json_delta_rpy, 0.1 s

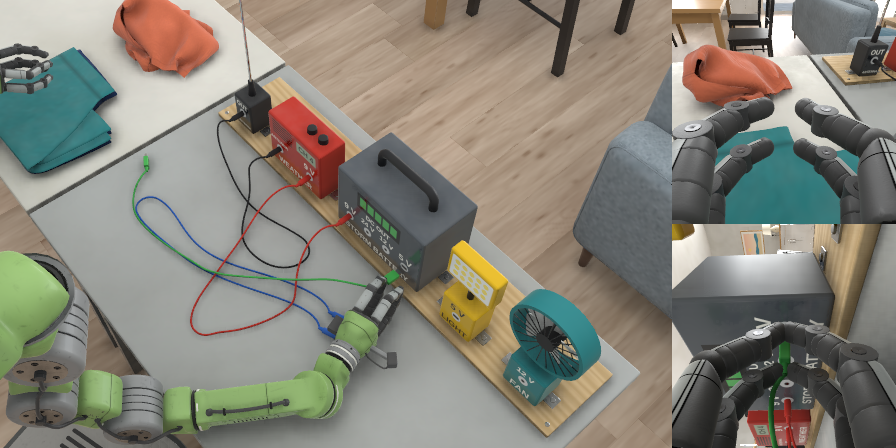R 563 -481 63, 100 -1 0, 0 1 -100, 0, tips 18 -4 146, 18 5 146, -18 8 146, -18 -6 146. L 597 410 151, 83 -48 -28, -50 -87 0, 15, tips 18 16 147, 18 -16 147, -18 -16 146, -18 16 147. Base. Camera -104 -785 1331, 48 30 -82, 53 -85 0

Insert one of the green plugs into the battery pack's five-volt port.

{"right": {"position": {"x": 3.5, "y": -0.9, "z": -0.3}}}
